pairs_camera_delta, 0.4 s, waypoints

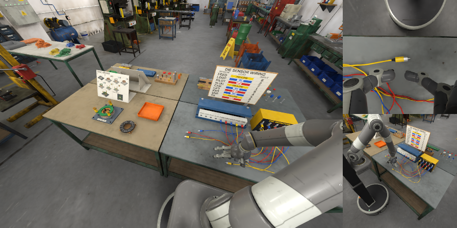R 435 323 815, 0 67 74, -94 -25 22, 18, tips 0 -22 158, 30 124 157, 0 20 160, -30 125 157. Base. Camera 889, 0 -67 -74

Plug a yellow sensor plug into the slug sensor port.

position x=-2 y=+1 z=+0 rotation rx=+0.0 ry=+17.2 rz=+19.1 grip=-1 thumb thumb_x=+0 thumb_y=+0 thumb_z=+0 index index_x=+0 index_y=+0 index_z=+0 middle middle_x=+0 middle_y=+0 middle_z=+0 ring ring_x=+0 ring_y=+0 ring_z=+1 | base forward=+0 left=+0 turn_left=+0.0
